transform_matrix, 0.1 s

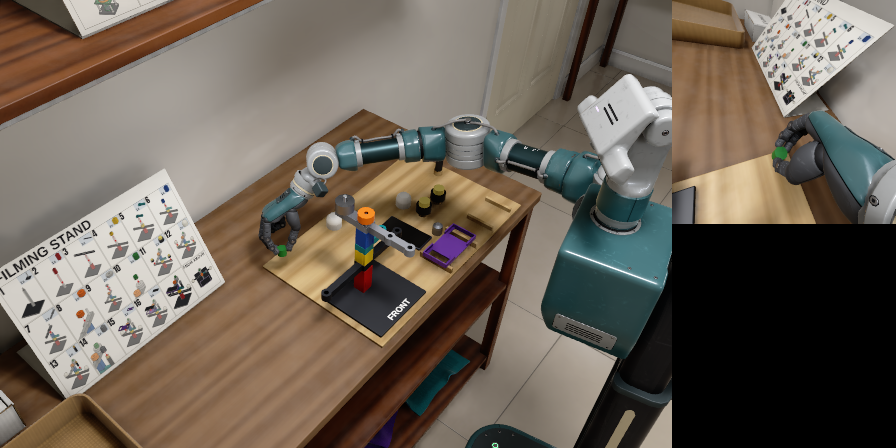R 695 52 83, -19 24 -95, 78 63 0, 14, tips 15 33 124, 24 61 125, 7 62 125, -10 43 56, -22 42 51. Base. Camera 53 933 1179, 36 -63 -69, -87 -50 1
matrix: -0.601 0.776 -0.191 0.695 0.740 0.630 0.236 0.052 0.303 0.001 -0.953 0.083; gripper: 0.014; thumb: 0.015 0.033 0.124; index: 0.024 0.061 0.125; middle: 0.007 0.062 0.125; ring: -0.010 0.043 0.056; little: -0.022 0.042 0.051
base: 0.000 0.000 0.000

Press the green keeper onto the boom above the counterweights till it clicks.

matrix: -0.601 0.776 -0.192 0.692 0.739 0.631 0.235 0.051 0.304 0.000 -0.953 0.143; gripper: 0.000; thumb: 0.017 0.058 0.114; index: 0.021 0.050 0.121; middle: 0.006 0.048 0.119; little: -0.021 0.042 0.050
